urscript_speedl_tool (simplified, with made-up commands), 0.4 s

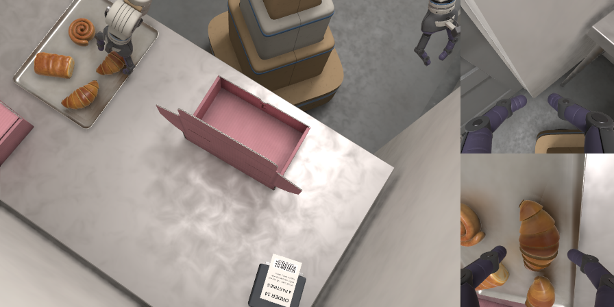R -338 1307 562, -32 95 -3, 71 22 -66, 77, tips 0 -47 146, 0 47 147. L 535 1232 530, 18 84 -52, -94 0 -34, 26, tips 0 22 146, 0 -21 146. Base. Camera 1360, -1 98 22, 100 1 0

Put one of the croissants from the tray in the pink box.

right: speedl(in_tool([0.013, 0.010, 0.046, 0.00, 0.01, 0.01]), a=5)
right: rq_move(132)
right: set_thumb([0.000, 0.017, -0.001])
right: set_index([0.000, -0.023, -0.001])
left: speedl(in_tool([-0.001, -0.001, -0.001, 0.00, 0.00, 0.00]), a=5)
left: rq_move(202)
left: set_thumb([0.000, 0.000, 0.000])
left: set_index([0.000, 0.000, 0.000])
set_base([0.000, 0.000, 0.000])
